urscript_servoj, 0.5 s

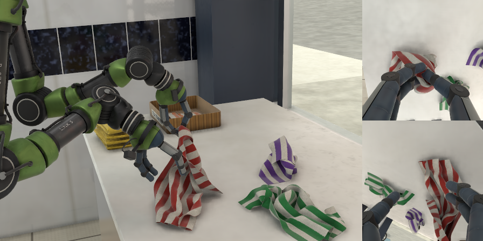R joints -39 -23 126 -55 -82 -89, 394 -130 165, 41 1 -91, -62 74 -27, 79, tips 0 -48 146, 12 48 147, -12 48 147. L joints -28 -2 118 -21 -73 -154, 492 56 205, 14 0 -99, 99 0 14, 0, tips 0 7 145, 12 -3 147, -12 -3 147. Torso joints 751. Base. Camera 97 -1167 644, 30 90 -30, 94 -33 -5
servoj([-0.6741, -0.4100, 2.1976, -0.9576, -1.4300, -1.5529]) # right
rq_move(95) # right
set_thumb([0.000, -0.048, 0.146]) # right
set_index([0.012, 0.048, 0.147]) # right
set_middle([-0.012, 0.048, 0.147]) # right
servoj([-0.4880, -0.0264, 2.0641, -0.3713, -1.2819, -2.6881]) # left
rq_move(255) # left
set_thumb([0.000, 0.007, 0.145]) # left
set_index([0.012, -0.003, 0.147]) # left
set_middle([-0.012, -0.003, 0.147]) # left
set_torso([0.751])
set_base([0.000, 0.000, 0.0000])

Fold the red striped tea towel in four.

servoj([-0.7510, -0.4121, 2.1601, -1.0287, -1.4864, -1.3786]) # right
rq_move(94) # right
set_thumb([0.000, -0.049, 0.146]) # right
servoj([-0.5264, 0.0472, 2.1965, -0.4534, -1.4118, -2.6873]) # left
set_thumb([0.000, -0.018, 0.130]) # left
set_index([0.012, 0.016, 0.136]) # left
set_middle([-0.012, 0.017, 0.136]) # left
